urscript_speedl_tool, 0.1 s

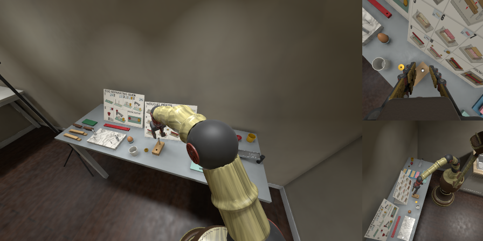R -165 656 577, -17 94 31, 87 0 50, 40. Camera 806, 0 67 74, 100 0 0

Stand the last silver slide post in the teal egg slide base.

speedl(in_tool([-0.022, -0.003, 0.059, 0.00, 0.00, 0.00]), a=5)
rq_move(184)
